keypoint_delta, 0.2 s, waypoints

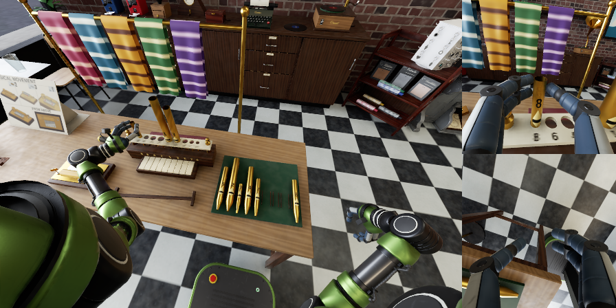R 471 699 196, 9 100 4, 24 1 -97, 39, tips 0 -29 145, 12 28 146, -12 27 146. L -457 561 608, 23 1 97, 97 0 -23, 19, tips 0 20 146, 12 -17 146, -12 -17 146. Base. Head 11 52. Camera 770, 0 79 62, 100 0 0

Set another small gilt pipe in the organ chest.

R500500500501500495500500504t500500500i500500500m500500500 L501499494502500500489500502t500503500i500496499m500497500 B500501500 E499500
